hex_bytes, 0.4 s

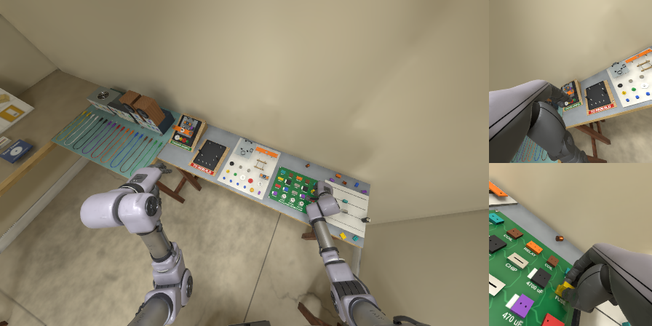R 396 892 256, 3 100 9, 39 -9 92, 2, tips 14 38 123, 21 55 125, 5 55 124, -12 43 55, -28 40 51. L -289 557 179, -7 100 6, -5 6 -100, 96, tips 15 12 123, 26 -105 124, 5 -106 125, -16 -106 122, -40 -102 103. Base. Head -6 64. Camera 930, 0 90 43, 100 0 0

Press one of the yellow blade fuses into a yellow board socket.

80981C7BD800800800FFF800800800800800800800800800800800800800800800800800800800800800000800800800800800800800800800800800800800800800800800800800800
